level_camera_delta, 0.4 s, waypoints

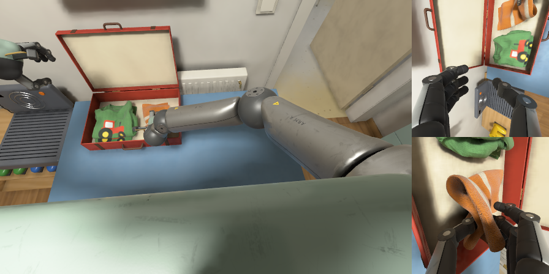R -206 726 428, -16 74 65, -10 -67 74, 8, tips 0 -8 144, 23 33 147, 0 18 146, -23 17 147. L -479 403 418, 4 82 57, 3 57 -82, 45, tips 0 32 145, 23 -31 147, 0 -31 147, -23 -30 147. Base. Head -5 64. Camera 804, 0 90 44, 100 0 0

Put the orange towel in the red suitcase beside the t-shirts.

R500500500500500500516t500495501i500512500m500512502r500511502 L500500500500500500501t500500500i500501500m500500500r500500500 B500500500
